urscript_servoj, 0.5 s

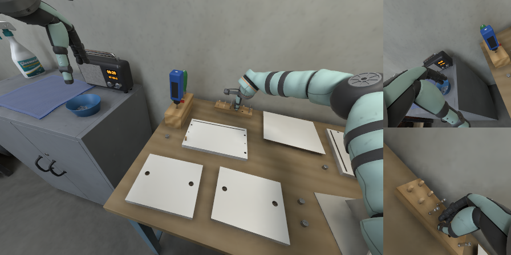R joints 106 61 -114 64 -111 54 -129, 695 -391 35, 0 0 -100, 87 -50 0, 2, tips 13 32 104, 20 46 105, 5 48 105. L joints 117 61 -61 99 124 -119 104, 522 123 317, 0 0 -100, -100 0 0, 81, tips 13 10 103, 18 -89 104, 3 -90 105. Torso joints 196. Base. Head -14 32. Camera 179 -22 441, 71 -20 -68, -24 -97 4
servoj([1.8433, 1.0689, -1.9974, 1.1251, -1.9315, 0.9349, -2.2432]) # right
rq_move(248) # right
set_thumb([0.013, 0.032, 0.104]) # right
set_index([0.020, 0.046, 0.105]) # right
set_middle([0.005, 0.048, 0.105]) # right
servoj([2.0505, 1.0689, -1.0723, 1.7309, 2.1670, -2.0712, 1.8141]) # left
rq_move(0) # left
set_thumb([0.013, 0.010, 0.103]) # left
set_index([0.018, -0.089, 0.104]) # left
set_middle([0.003, -0.090, 0.105]) # left
set_torso([0.196])
set_base([0.000, 0.000, 0.0000])
set_head([-0.2448, 0.5629])

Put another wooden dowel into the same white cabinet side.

servoj([1.8649, 1.0799, -1.9975, 1.1329, -1.9253, 0.9547, -2.2634]) # right
rq_move(255) # right
set_thumb([0.013, 0.036, 0.103]) # right
set_index([0.020, 0.045, 0.105]) # right
set_middle([0.005, 0.046, 0.104]) # right
set_base([0.000, 0.000, 0.0004])
